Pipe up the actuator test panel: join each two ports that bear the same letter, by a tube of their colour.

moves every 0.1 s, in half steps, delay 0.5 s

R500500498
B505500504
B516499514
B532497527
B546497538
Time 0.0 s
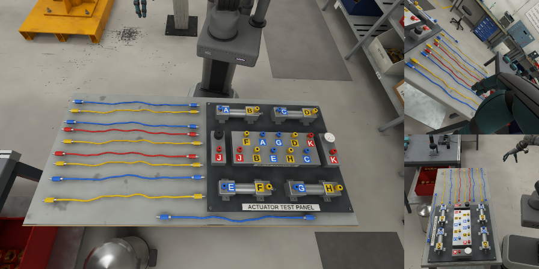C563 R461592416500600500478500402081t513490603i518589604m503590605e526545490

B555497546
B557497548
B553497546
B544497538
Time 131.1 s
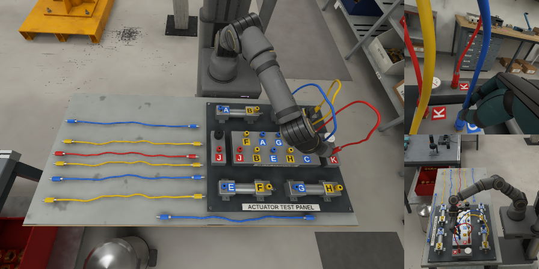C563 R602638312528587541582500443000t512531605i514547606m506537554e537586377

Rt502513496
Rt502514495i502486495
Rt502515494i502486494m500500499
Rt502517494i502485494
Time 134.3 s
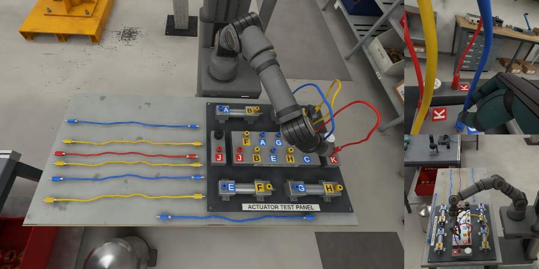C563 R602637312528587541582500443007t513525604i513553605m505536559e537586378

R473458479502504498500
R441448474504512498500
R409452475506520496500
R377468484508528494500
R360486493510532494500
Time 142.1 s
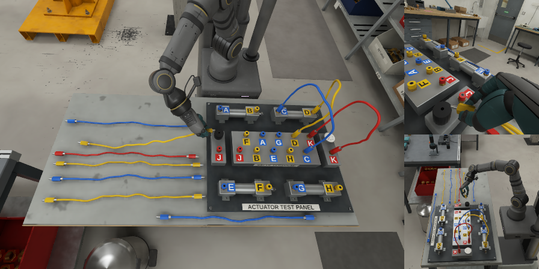C563 R516635325543589518536502407001t513530604i513550605m506537553e520570406

R560476504463448529500
R560480502463448523500
R560484500461448519500
R562486498463446515500
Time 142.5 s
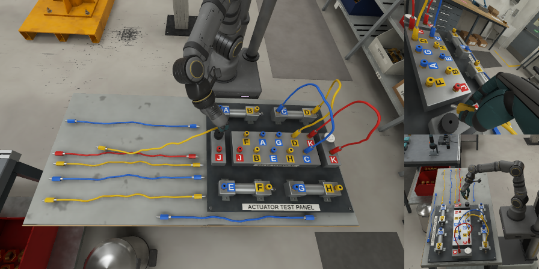C563 R526630326512599510561500420001t513530604i513550605m506537553e529567413

R562490496462444511500
R566494494464442507500
R568498490466442503500
R570500485470440499500
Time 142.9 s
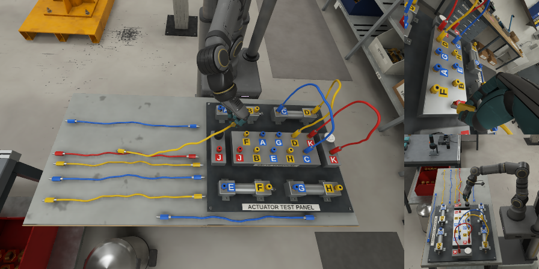C563 R537626326495599488582497443001t513530604i513550605m506537553e535565419

R571504481474440499500
R575508479476438497500
R579512477478438497500
R581516475482438497500
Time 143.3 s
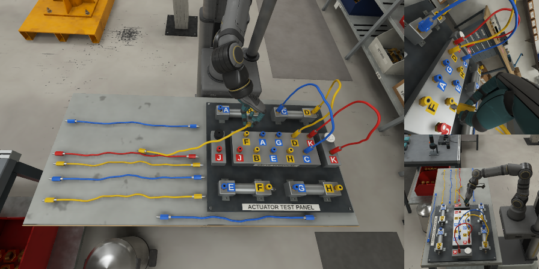C563 R548624325496593464597494476001t513530604i513550605m506537553e536565420

R581520473484438497500
R581524473484438497500
R577528473486440495500
R567532476486446495500
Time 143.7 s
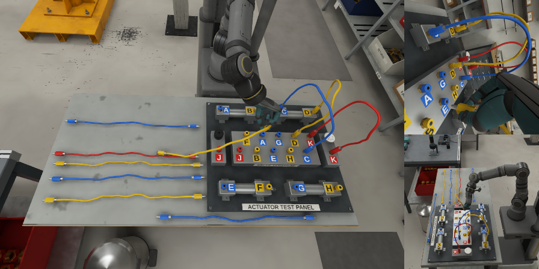C563 R562625321513586451599492514001t513530604i513550605m506537553e532567412

R553536480488454494500
R534542487492468494500
R518544491494480494500
R506534498
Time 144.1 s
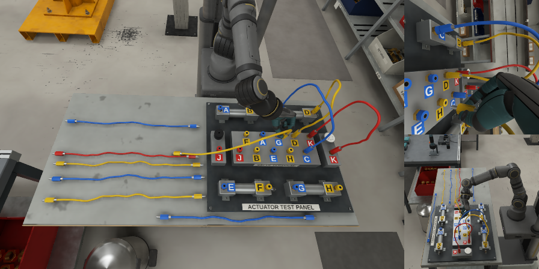C563 R577629317534581452586494550001t513530604i513550605m506537553e528572396

hold
hold
hold
hold
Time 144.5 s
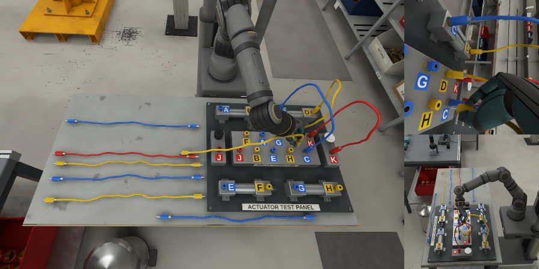C563 R587635313549576458570495571001t513530604i513550605m506537553e527579385

hold
hold
R498498500
hold
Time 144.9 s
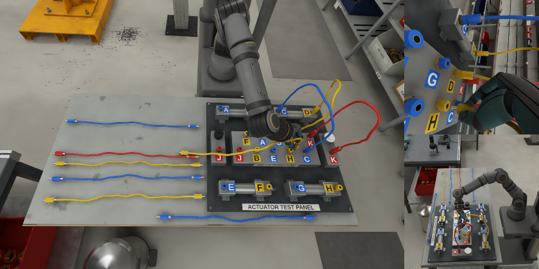C563 R587639313551575458568495573001t513530604i513550605m506537553e527580384

hold
R498502498502500506500
R498504498506500512500
R498506500
R498504500504500506500
R498506500
R500506500t504524489
R500508500
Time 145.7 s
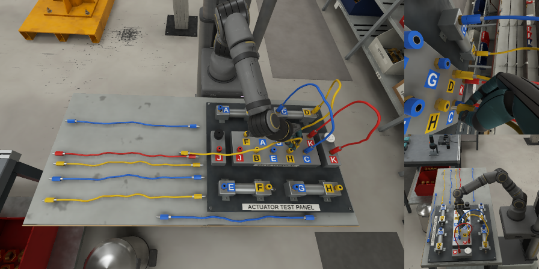C563 R587639313549576458568496573001t513530604i513550605m506537553e528580384

R500510500
hold
R500506500
hold
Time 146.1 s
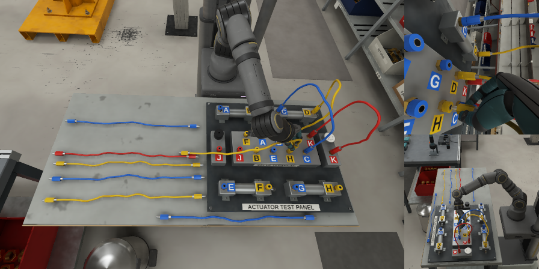C563 R587640313546579460568497573001t513530604i513550605m506537553e528581383

hold
R500508498
R500510498
R500516496
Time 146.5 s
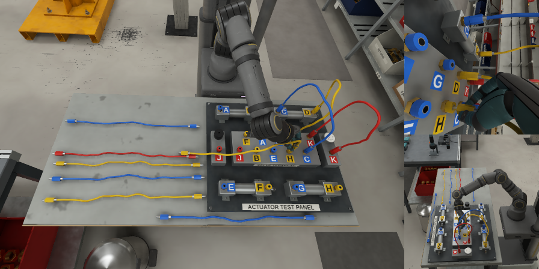C563 R587641313546579460568497573001t513530604i513550605m506537553e528581383

R500518496
R500516496
hold
hold
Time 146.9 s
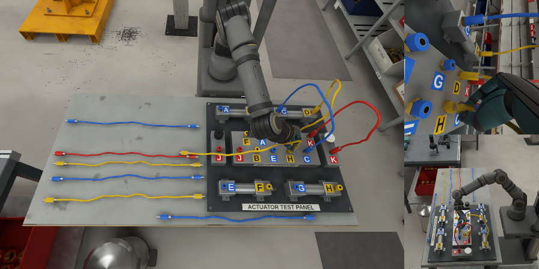C563 R587642313546579460568497573001t513530604i513550605m506537553e528581383

hold
R498514496
Rt504519492i504481491
R500508498t501507498i501493498
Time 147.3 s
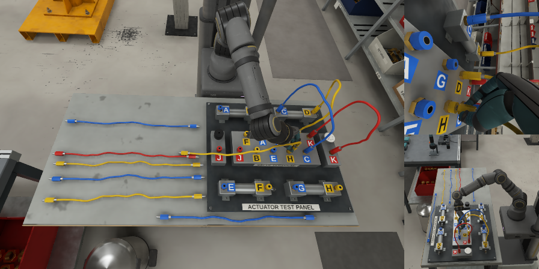C563 R587643313547579460568497573001t512530604i513550605m506537553e528582382

R500500498t500499500i500501500
R500492500500500502500t501498500
R500486502498500502500t501498500i500501500
R496478506496500502500t500498500i500501500
R494474508494500502500t500498500i500502500
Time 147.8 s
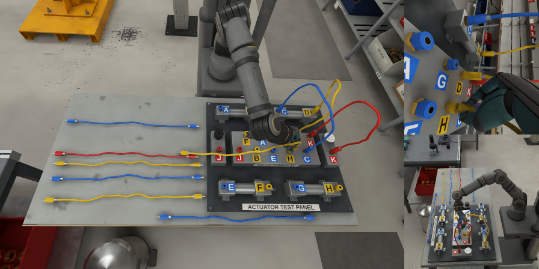C563 R587643313547579460568497573001t512530604i513551605m506537553e528582382

R496476504t500498500i500501500
R500482500
R502490496t500498500m500500502
Ri500501500m500500505
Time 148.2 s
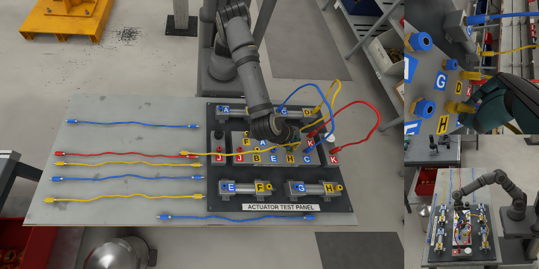C563 R587642313546579460568498573005t512527604i513553605m506537553e528581384

Rm500499506
Rt501499500i500501500m500500503
Rm500500502
Rm500500502
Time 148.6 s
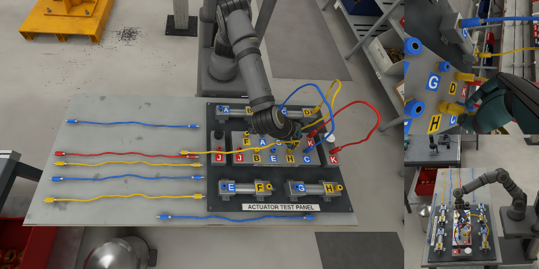C563 R586638314545579458568500573008t512525604i513554605m506537553e528579385

R500498498
R502496498t500502500i500498500m499500504
R502496498t500504500i500496500
Rm500500502
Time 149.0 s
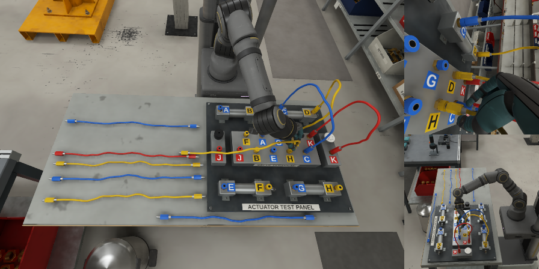C563 R587637314545579458568500573010t513523604i513555605m506537559e528579385

Rt500503500i500496500
Rt500503500i500496500
Rt500503500i501496500
Rt500503500i501495500
Rt500503500i501495500
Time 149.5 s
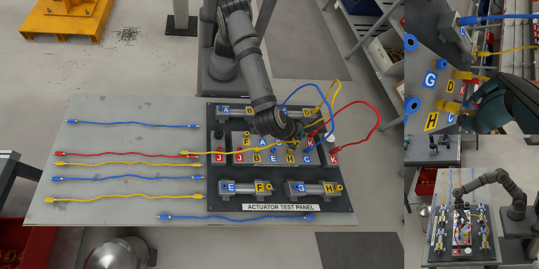C563 R587637313545579458568500573006t513526604i513552605m505537562e529579385

Rt500499500i500498500
Rt500508498i501491497m500500499
Rt502517494i503483493m500500497
Rt502523491i504478489
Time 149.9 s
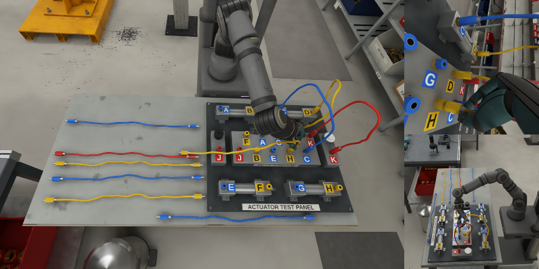C563 R587637313545579458568500573001t513529604i514548605m505537562e529579385

Rm500500497
R500504498m500500497
R500508498t502522490i504478488
R500512498t503523490i505477488m500500497
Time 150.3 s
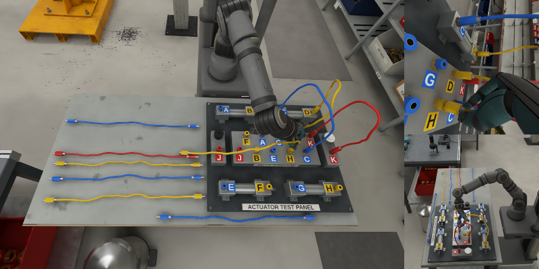C563 R587637313545579458568500573000t513530604i514546605m505537561e529579385

R500516498
R500518498m500500498
R500520496m500500498
hold
